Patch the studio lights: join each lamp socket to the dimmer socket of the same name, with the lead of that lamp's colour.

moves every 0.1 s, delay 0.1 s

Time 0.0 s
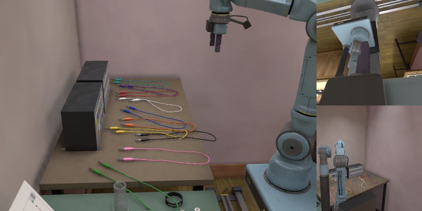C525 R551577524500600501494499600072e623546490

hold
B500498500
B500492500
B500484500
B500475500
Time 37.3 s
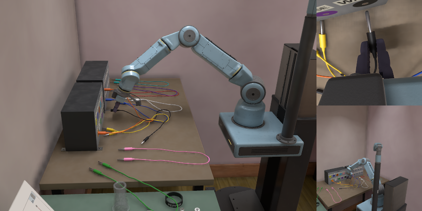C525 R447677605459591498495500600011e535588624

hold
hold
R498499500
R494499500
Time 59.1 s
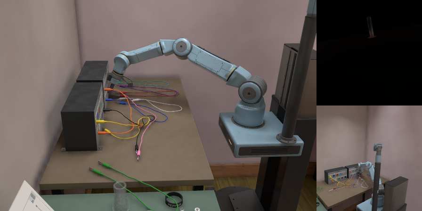C525 R433676664459591498494500600019e533610654

R515501499500500501500
R518501501
R517502502500500500480
R510501503500500500500
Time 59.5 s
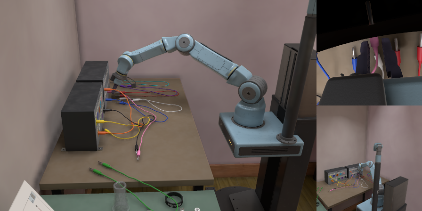C525 R438677664457590498494500600019e537605656

R504500504
hold
R498501499
R492501499
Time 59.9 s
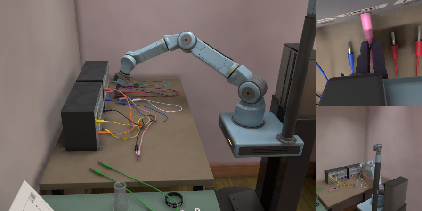C525 R441677665457590498494500600005e539602658

R484501498
R477500497
R473501497
R476501498
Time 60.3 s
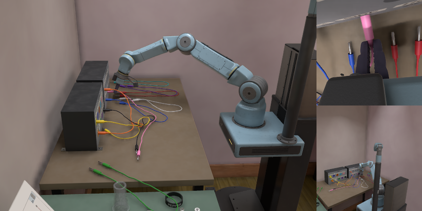C525 R440677665462592497495501600007e535607656

hold
R496504500500500500500
hold
hold
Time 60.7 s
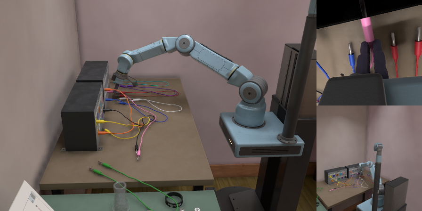C525 R440677665463593498496501600006e536606655

hold
hold
R496503499
R497503500500500500513
